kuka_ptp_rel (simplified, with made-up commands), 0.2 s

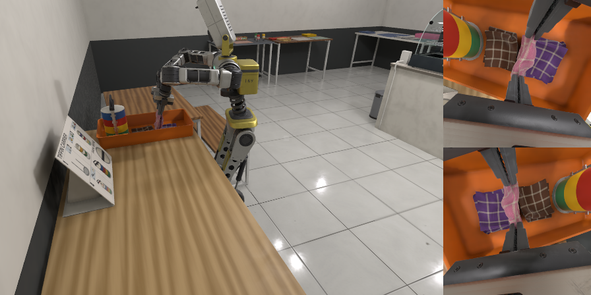R joints 90 46 -102 110 81 -57 -38, 455 -116 142, 22 29 -93, 94 20 29, 3. L joints 99 13 -110 102 75 -63 16, 441 -23 143, 31 -13 -94, -94 -22 -27, 2. Torso joints 445. Base. Camera 275 1588 760, -11 -87 -48, -99 13 0

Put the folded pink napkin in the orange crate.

R: PTP_REL {A1 -1.79, A2 1.23, A3 -1.08, A4 2.49, A5 -4.71, A6 1.95, A7 2.55}
R: GRIP(0.6)
L: PTP_REL {A1 -1.24, A2 -1.21, A3 -1.46, A4 1.49, A5 -4.05, A6 -0.09, A7 4.06}
L: GRIP(3.5)
